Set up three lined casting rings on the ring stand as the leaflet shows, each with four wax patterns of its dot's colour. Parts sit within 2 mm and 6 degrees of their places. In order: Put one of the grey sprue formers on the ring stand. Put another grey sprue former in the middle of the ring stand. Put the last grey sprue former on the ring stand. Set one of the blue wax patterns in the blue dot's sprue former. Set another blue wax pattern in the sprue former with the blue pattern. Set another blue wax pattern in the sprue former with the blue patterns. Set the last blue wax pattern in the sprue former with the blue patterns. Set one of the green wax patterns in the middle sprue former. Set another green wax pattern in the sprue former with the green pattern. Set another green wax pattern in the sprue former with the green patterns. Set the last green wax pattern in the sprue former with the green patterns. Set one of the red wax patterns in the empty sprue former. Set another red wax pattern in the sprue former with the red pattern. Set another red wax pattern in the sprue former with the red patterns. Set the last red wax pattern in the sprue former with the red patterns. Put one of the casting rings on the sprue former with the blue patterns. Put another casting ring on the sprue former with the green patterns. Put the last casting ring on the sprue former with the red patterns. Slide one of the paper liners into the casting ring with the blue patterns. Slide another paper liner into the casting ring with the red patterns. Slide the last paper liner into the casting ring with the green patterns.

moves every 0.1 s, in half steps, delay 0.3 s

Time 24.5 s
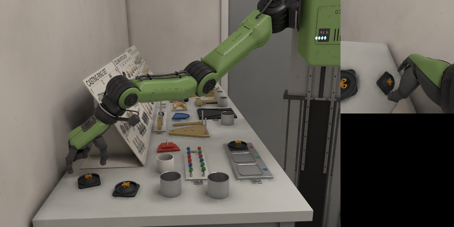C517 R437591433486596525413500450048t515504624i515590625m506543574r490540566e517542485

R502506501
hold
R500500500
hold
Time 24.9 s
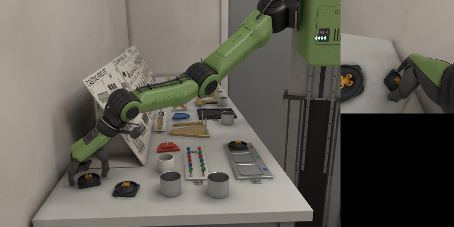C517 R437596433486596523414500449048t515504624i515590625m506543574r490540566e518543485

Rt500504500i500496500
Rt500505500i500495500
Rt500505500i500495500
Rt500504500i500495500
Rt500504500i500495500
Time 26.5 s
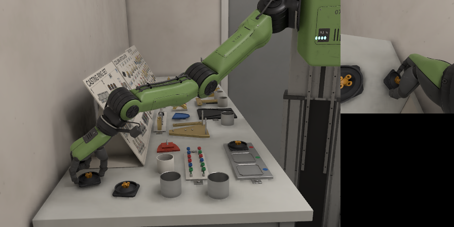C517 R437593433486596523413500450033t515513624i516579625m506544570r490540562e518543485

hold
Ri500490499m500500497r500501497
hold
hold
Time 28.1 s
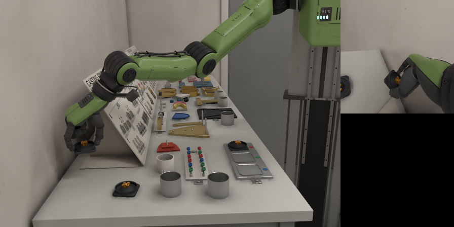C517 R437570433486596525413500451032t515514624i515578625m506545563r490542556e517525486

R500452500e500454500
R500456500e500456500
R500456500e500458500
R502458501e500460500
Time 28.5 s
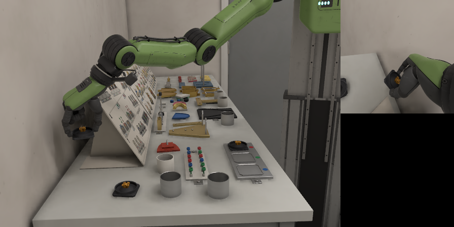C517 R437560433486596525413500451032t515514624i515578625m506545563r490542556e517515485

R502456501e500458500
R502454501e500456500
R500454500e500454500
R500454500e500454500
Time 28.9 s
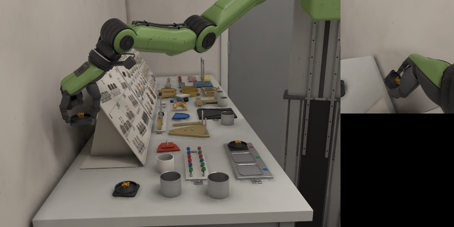C517 R437550433486596525413500451032t515514624i515578625m506545563r490542556e517506486

R500458500e500456500
R500464500e501458498
R502476501e501470498
hold
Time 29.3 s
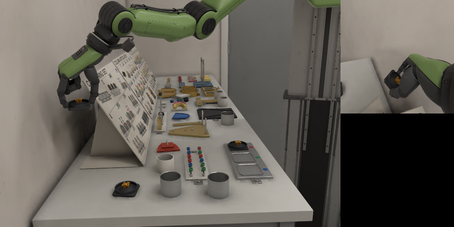C517 R437541433486596524413500451032t515514624i515578625m506545563r490542556e517496485

R500498500
hold
hold
hold
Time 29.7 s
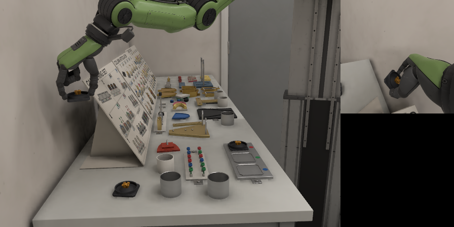C517 R437538433486596524413500451032t515514624i515578625m506545563r490542556e517492485

hold
B501500507
B503500521
R502500497 B505500539
R504500493 B508500554
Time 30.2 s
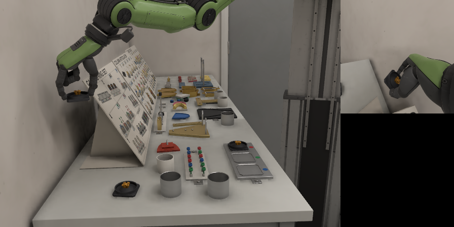C517 R437538433486596524413500451032t515514624i515578625m506545563r490542556e517492485

R506500492 B509501563
B509501565
B508501560
B507500549
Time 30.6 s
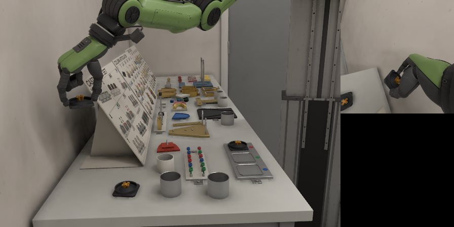C517 R448538407483596522420500440032t515514624i515578625m506545563r490542556e522492466

B505500533
R498498504 B502500516
R495498504
hold
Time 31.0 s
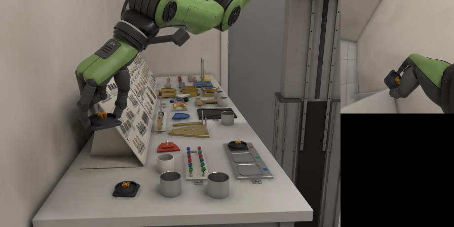C517 R467538376480596519431500428032t515514624i515578625m506545563r490542556e529492448

hold
hold
hold
hold
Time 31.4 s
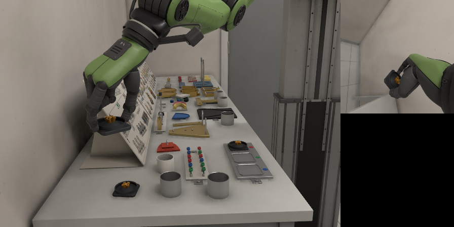C517 R468538374479596519432500427032t515514624i515578625m506545563r490542556e529492448

hold
hold
R515516511502490506500
R532534522506480513500
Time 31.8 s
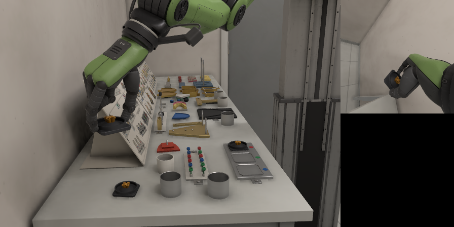C517 R469538373479596519432500427032t515514624i515578625m506545563r490542556e529492448

R550550536506468519500
R562556547505460522500
R569558559505458522500
R572554562503458519500
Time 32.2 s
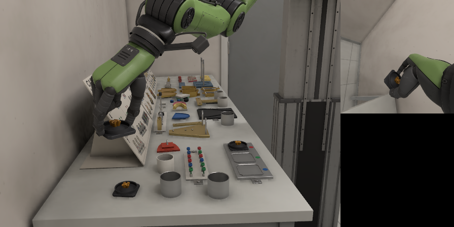C517 R473542376471594519440498420032t515514624i515578625m506545563r490542556e530501457

R573550564502460514500
R575546565502462511500
R576540567502464509500
R576536569501466504500
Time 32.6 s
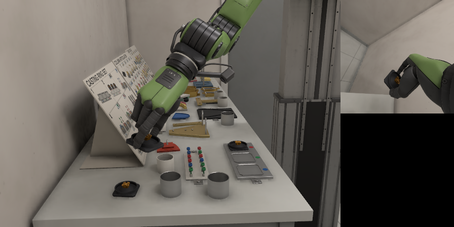C517 R486554389453587510468493406032t515514624i515578625m506545563r490542556e532512482

R574532574501470502500
R574530576502472499500
R572528575503476497500
R572524575503478495500t499509499r500501500
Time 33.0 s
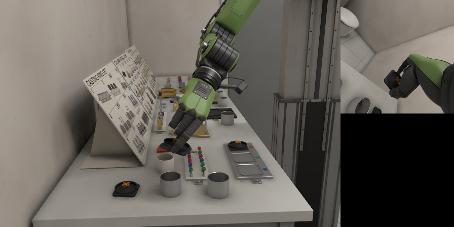C517 R502562403447585497493493400032t515514624i515578625m506545563r490542556e532513504

R572522578503480492500
R569522580505484490500
R568520582505486488500
R568520582507488486500
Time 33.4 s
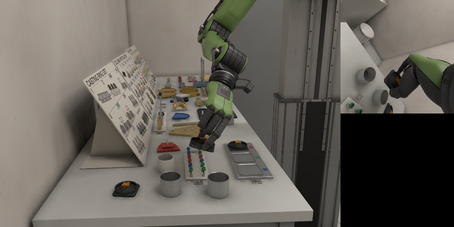C517 R517567418450586490511495401032t514514624i515578625m506545563r490543556e532509521

R566520583507492486500
R562520584507494483500
R559522584507498483500
R552522579507500483500
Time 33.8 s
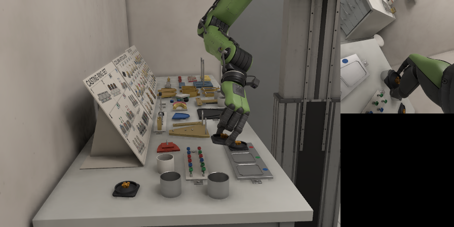C517 R531571435459590489521497402032t514514624i515578625m506545563r490543556e535504534

R543520566505504485500
R532518552505504488500t502509500
R518510530
hold
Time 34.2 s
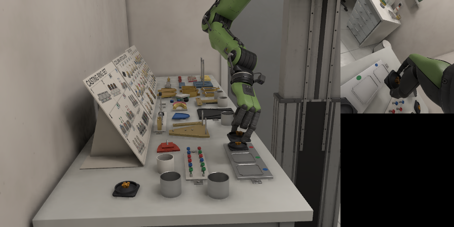C517 R544576452470595492522499402032t514514624i515578625m506545563r490543556e540500545

hold
hold
hold
hold
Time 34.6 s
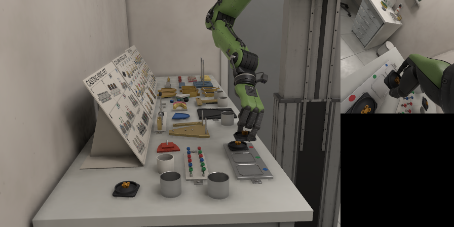C517 R547578457473596494520500402032t515514625i515577625m506545563r490543556e542499548

R498500501
hold
hold
hold
R502504499
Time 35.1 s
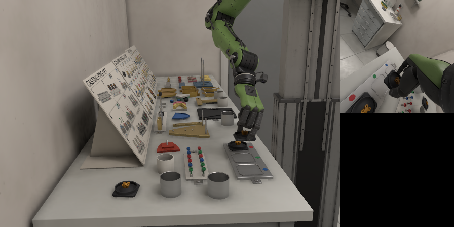C517 R547578457473596494520500402032t515514625i515577625m506545563r490543556e541498548

R502516499e500518500
R500534500t500510499e497534500
R500546500e500546500
R500548500e504548499
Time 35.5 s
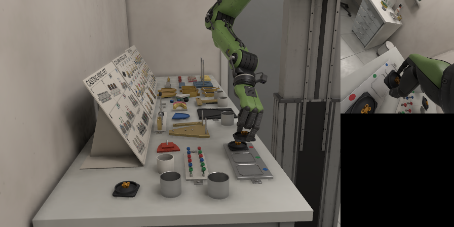C517 R547580457473596494520500402032t515514625i515577625m506545563r490543556e542500548

R502544499e502544499
R502532499e494536500
R502516499e494518500
R500504500
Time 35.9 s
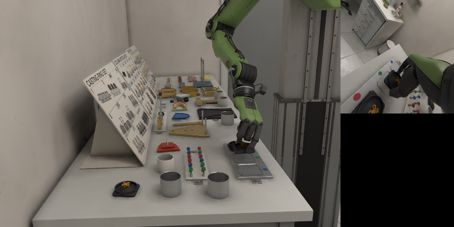C517 R547590457473596494520500402032t515514625i515577625m506545563r490543556e542510548

hold
hold
hold
R500502503500502497500
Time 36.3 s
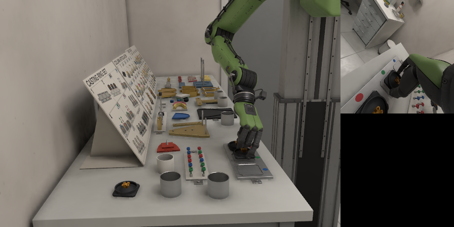C517 R547592457473596494520500402032t515514625i515577625m506545563r490543556e541512548

R500506506
R498508504
R498508501
R500508500
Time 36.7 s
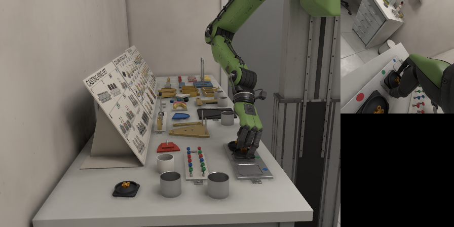C517 R547592458474597495519500402032t515514625i515577625m506545563r490543556e541512548

R502506499500500500500
R503504500
R503504500
R504502502
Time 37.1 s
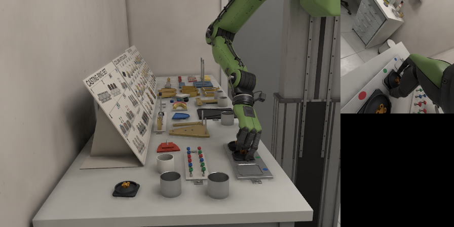C517 R547594458474596494519499402032t515514625i514577625m506545563r490543556e543513548

R504502502
R504502502
R504502502
R501500502
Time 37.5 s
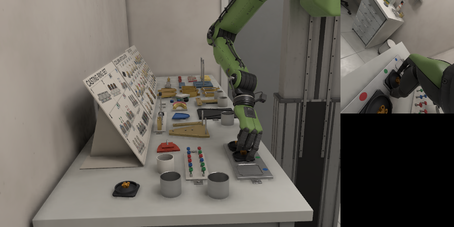C517 R547594458474596494519500402032t513514624i514578625m506545563r490543556e544513548

R497500500
hold
hold
hold
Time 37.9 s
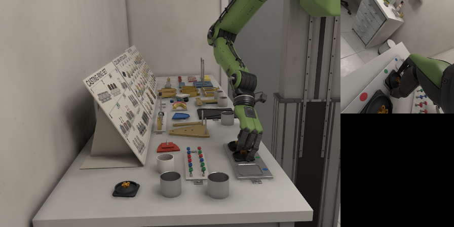C517 R547594458474596494519499402032t513514624i514578625m506545563r490543556e544513548

Rt501505500i501495500
Rt500499500i500499500
Rt500498500i500502500
Rt500497500i500503500
Rt500497500i500504500
Rt501495500i500506500m500499503r500499502
Rt501497500m500500506r500498506
Rt502498500i501503500m500498507r500497507
R500486500t501500500m500500506r500498506
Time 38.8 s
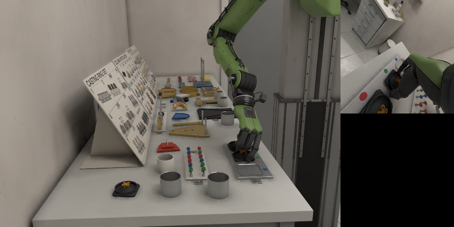C517 R547594458474596494519500402039t513510625i514583625m506544564r490543556e543513548

R500460500502498499500i501500500m500500505r500499504
R493438492504500499500r500500503
R485424479507506502500m500500503
R465426459507518505500
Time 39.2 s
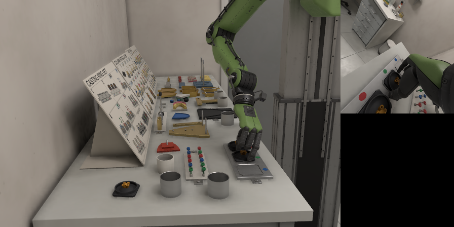C517 R547590458475597495520500402041t515508625i515586625m506543572r490540564e540510548

R443442441504534507500m500500501
R424462433499550508500
R415478436497560505500
R411488442493566504500
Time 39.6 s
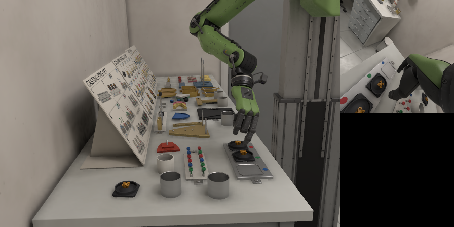C517 R539576450472596502507504400041t515508625i515585625m506543574r490540566e524504538

R410496448491566502500
R409500452491566502500
R405504455493566501500
R404506459493568501500
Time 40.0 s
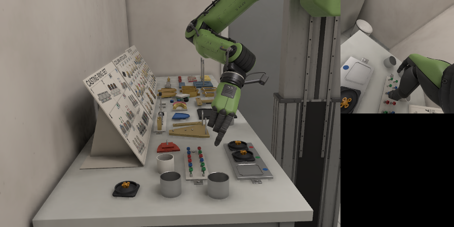C517 R524573440473596510467501406041t515508625i515585625m506544574r490540566e523509529

R402508463493568501500
R399508466493566501500
R398508467494566500500
R396508471493566498500
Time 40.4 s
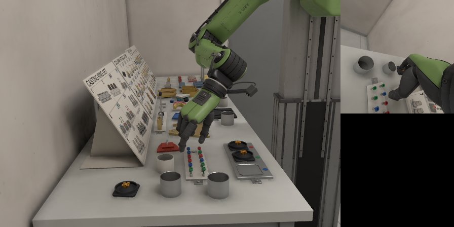C517 R502575430481596518422496438041t515508625i515585625m506544574r490540566e525520511

R396508474493566498500
R399506478492564497500
R405504482490562495500
R424508489490550495500
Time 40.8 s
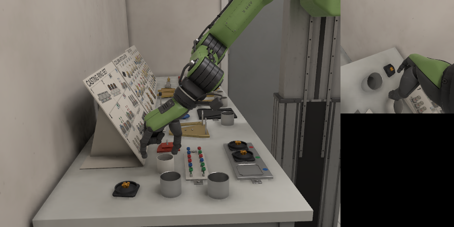C517 R481577424492598520402495482041t515508625i515585625m506544574r490540566e525522491

R454514495492530497500
R477514501493514498500
R493508504497506500500
hold
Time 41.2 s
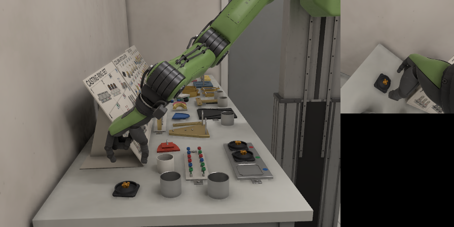C517 R465578420502599515402500518041t515508625i515585625m506544574r490540566e524517473

hold
hold
R503512500501488502500t500496500i499504500
R503526500501476502500
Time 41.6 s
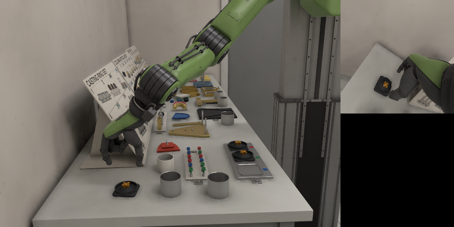C517 R464579420503599513402500521041t515508625i515585625m506544574r490540566e524517472

R503538500501466502500
R502544499501462502500i500501500
R502548499498464501500
R502548499498472501500
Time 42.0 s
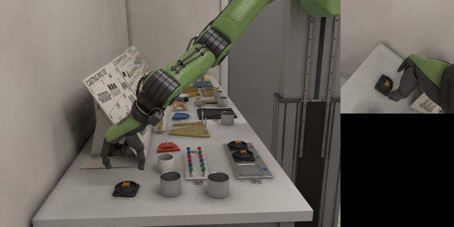C517 R464584420500599514400499506046t515505625i515589626m506544574r490540566e525519475

R501542502499484498500
R502532499497494497500
R500518497
hold
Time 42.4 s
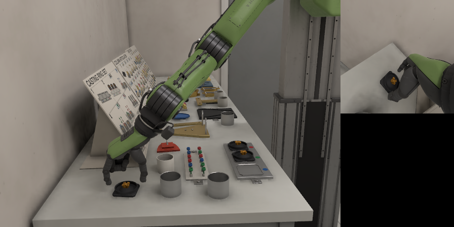C517 R464594421497599514401499485047t515504625i515589626m506544574r490540566e527521478

hold
hold
Rt500504500i500496500
hold
Ri500496500
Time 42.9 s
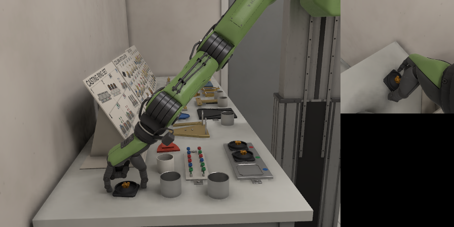C517 R464596420498599513401500485047t515504625i515589626m506544574r490540566e527521476

Rt500503500i500496500
Rt500503500i500496500
Rt500503500i500496500
Rt500503500i500495500
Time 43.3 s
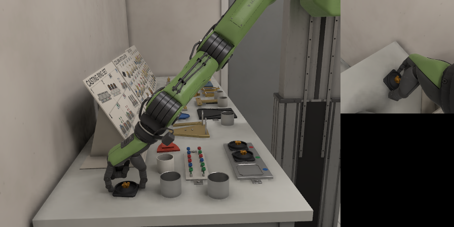C517 R464596420498599513401500485040t515509625i515584626m506544574r490540566e527521476

Rt500503500i500499500
Rt501500500
Rt501505500i501495500m500500499r500500499
Rt500509499i501490499m500500497r500500497
Rt500510499i501490499
R500488500500506500500t500510499i501489499m500500497r500500497
R500468500500518500500t501511499i501489499m500500497r500500497
R500444500500534500500m500500497
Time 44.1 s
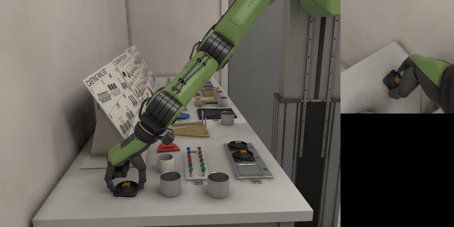C517 R464596420498599513401500485035t515512624i515580625m506544572r490540563e527521476

R500422500500548500500m500500497r500500497
R499426498503530503500m500500497r500501497
R502452499505490506500
R503478500508464509500t500510499m500500497r500501498
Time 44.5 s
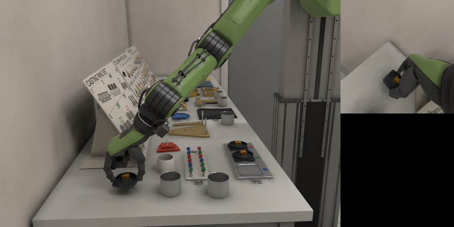C517 R464586420501599513400500508033t515513624i515579625m506544569r490540560e525519475

R504488502507462508500
R503494500505474506500m500500497r500501498
R502498499503488503500
hold
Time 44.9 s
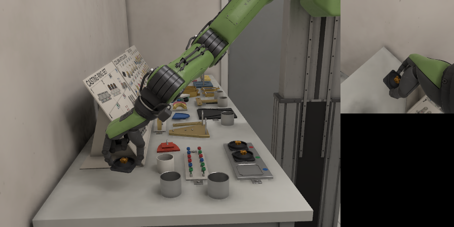C517 R464579420493598517401494492033t515513624i515579625m506544565r490541557e523519481

R500500497m500501499r500501499
hold
R502494499
R502482499e502482499
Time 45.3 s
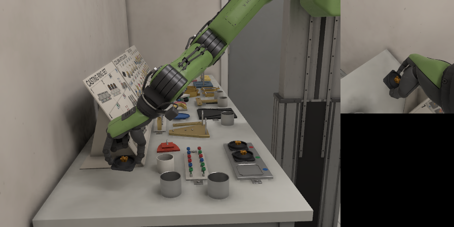C517 R464578420491598517401493487032t515514624i515578625m506544563r490542556e523519483

R500464500e500466500
R500452500e498456501
R501450502e498456501
R501454502e500456500
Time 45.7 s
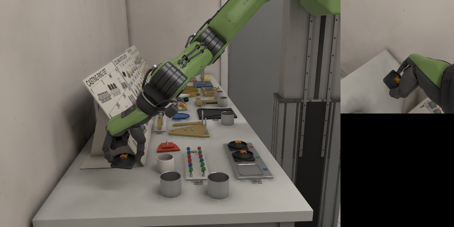C517 R464574420491598517401493487033t515514624i515578625m506545563r490543555e523515483

R501466502e502458499
R500484500e503476497
hold
hold
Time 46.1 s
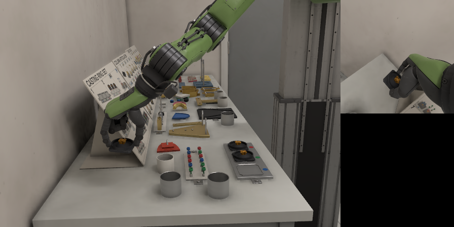C517 R464565420491598517401493487033t515514624i515578625m506545563r490543555e523506483

hold
hold
hold
Rt502509500 B498500508
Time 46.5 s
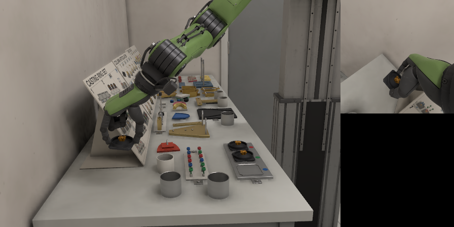C517 R464565420491598517401493487033t515514624i515578625m506545563r490543555e523505483

B495500522
R502498499500500500500 B492500539
R504498499 B489499553
R504498499 B487499563
B485499568
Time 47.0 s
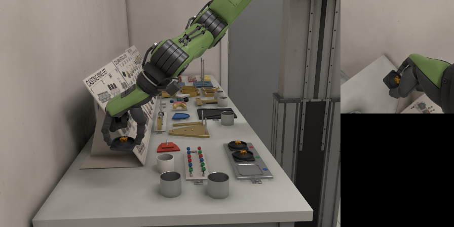C517 R468565415490598517402493483033t516514625i515578625m506545563r490543555e525505478

R502498499 B485499569
B486499566
R500500500t500509499 B488499559
B490499547
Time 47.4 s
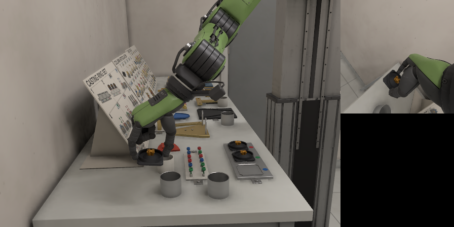C517 R489565392487598515407493464033t516514625i515578625m506545563r490543555e533505465

B493500532
R498500501 B497500515
R497500503
hold
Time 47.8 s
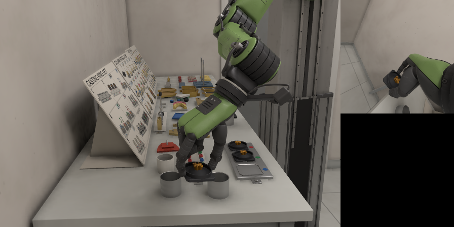C517 R510564376485598512414493450033t516514625i515578625m506545563r490543555e540505457

hold
hold
hold
hold
